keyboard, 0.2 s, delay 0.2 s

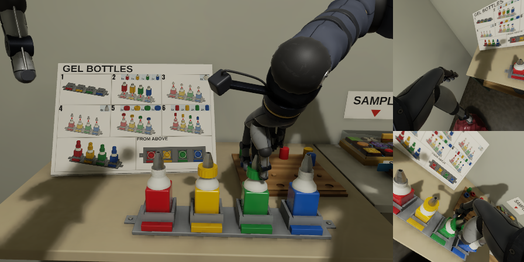R 110 233 504, -1 100 0, -7 0 100, 23, tips 4 28 123, 26 63 125, 5 69 125, -10 43 56, -22 42 51. L -181 30 284, 0 100 0, 75 0 -66, 96, tips 15 12 123, 21 -106 124, 4 -106 125, -13 -107 122, -28 -104 102. Base. Camera 351, 1 31 95, 100 -2 0

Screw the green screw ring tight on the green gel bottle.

R> x13 thumb -22 -37 16 index 5 15 6 middle 1 22 10
